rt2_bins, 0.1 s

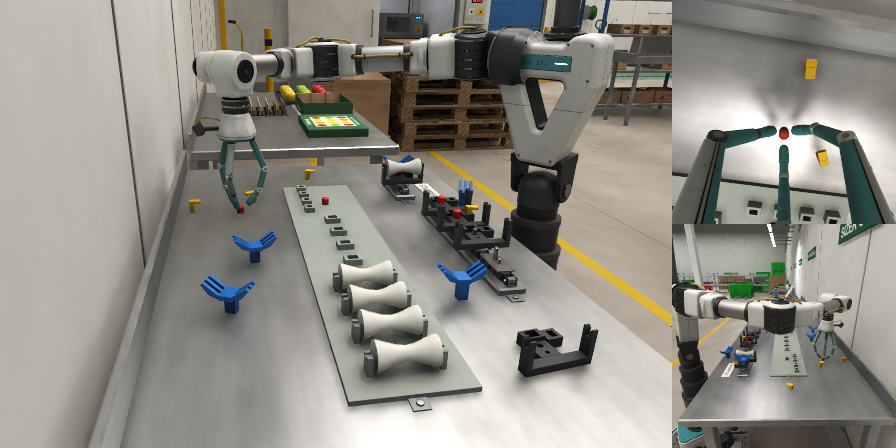R 603 -436 28, 0 0 -100, -82 -57 0, 26, tips 0 -20 199, 17 9 199, -17 10 199. Base. Camera 1278 548 438, -66 -66 -37, -71 70 2

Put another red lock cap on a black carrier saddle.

0 128 128 127 128 128 128 217 128 128 128 128 128 128 128 128 128 128 128 128
